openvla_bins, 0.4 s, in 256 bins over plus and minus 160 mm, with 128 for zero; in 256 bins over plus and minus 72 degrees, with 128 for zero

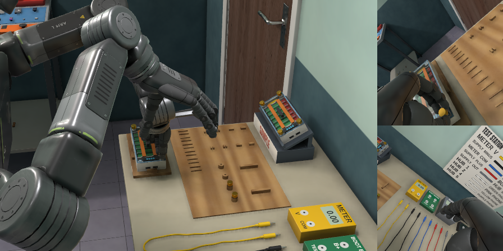R -21 5 951, 0 85 52, 98 -10 16, 96, tips 15 -12 123, 21 106 124, 4 106 125, -13 107 122, -28 104 102. L -72 73 1418, -1 85 52, 12 52 -85, 8, tips 15 -36 124, 24 -58 125, 6 -59 125, -10 -42 60, -21 -41 54. Base. Camera 856, 0 -85 -52

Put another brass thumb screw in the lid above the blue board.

128 128 128 128 128 128 255 128 128 128 128 128 128 128 128 128 128 128 128 128 128 128 128 129 129 128 126 127 0 128 125 127 128 130 127 128 130 127 128 127 126 128 128 127 128 128 128
